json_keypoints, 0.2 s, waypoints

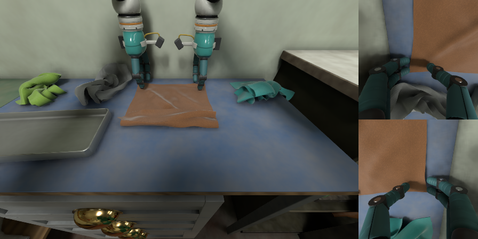R 605 -70 844, 2 0 -100, 100 1 2, 35, tips 0 -26 145, 12 25 146, -12 25 146. L 610 126 846, 2 0 -100, -100 1 -2, 34, tips 0 26 146, 12 -26 147, -12 -25 147. Base. Head 0 43. Camera 191 0 1049, 73 0 -68, 0 -100 0
{"right": {"points": [602.8, -69.4, 963.5, 577.6, -70.0, 843.0, 632.2, -69.6, 844.0], "thumb": [0.0, -26.4, 145.3], "index": [11.5, 25.4, 146.3], "middle": [-11.5, 25.3, 146.5]}, "left": {"points": [607.6, 126.0, 966.4, 583.3, 126.4, 845.8, 637.7, 126.0, 847.1], "thumb": [0.0, 26.2, 145.8], "index": [11.5, -25.5, 146.9], "middle": [-11.5, -25.2, 146.8]}, "base": [0.0, 0.0, 0.000], "head": [-0.001, 0.749]}

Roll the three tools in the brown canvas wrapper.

{"right": {"points": [603.6, -70.0, 959.2, 578.6, -70.5, 838.7, 633.3, -70.2, 839.8], "thumb": [0.0, -26.5, 145.3], "index": [11.5, 25.5, 146.2], "middle": [-11.5, 25.4, 146.4]}, "left": {"points": [608.2, 126.3, 961.9, 584.9, 126.8, 841.1, 639.1, 126.4, 842.9], "thumb": [0.0, 26.5, 145.8], "index": [11.5, -25.4, 146.9], "middle": [-11.5, -25.1, 146.8]}}
